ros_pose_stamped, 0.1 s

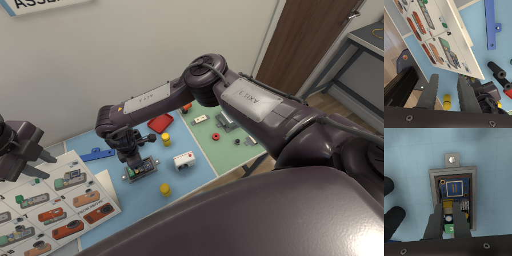R 448 54 48, 0 -1 -100, -100 -5 0, 13. L 402 227 313, 0 0 -100, 89 -46 0, 28. Base. Camera 119 -28 716, 49 -24 -84, -43 -90 0
right_pose: {position: {x: 0.4482, y: 0.0543, z: 0.0477}, orientation: {x: 0.724, y: -0.690, z: 0.002, w: 0.002}}
right_gripper: {position: 0.0128}
left_pose: {position: {x: 0.4024, y: 0.2272, z: 0.3131}, orientation: {x: 0.855, y: 0.519, z: -0.001, w: 0.001}}
left_gripper: {position: 0.0278}
base: {forward: 0.0000, left: 0.0000, turn_left: 0.000}

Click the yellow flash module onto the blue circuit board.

right_pose: {position: {x: 0.4478, y: 0.0549, z: 0.0435}, orientation: {x: 0.724, y: -0.689, z: 0.005, w: 0.002}}
right_gripper: {position: 0.0069}
left_pose: {position: {x: 0.4024, y: 0.2272, z: 0.3129}, orientation: {x: 0.855, y: 0.519, z: -0.002, w: 0.001}}
base: {forward: -0.0001, left: -0.0002, turn_left: 0.000}
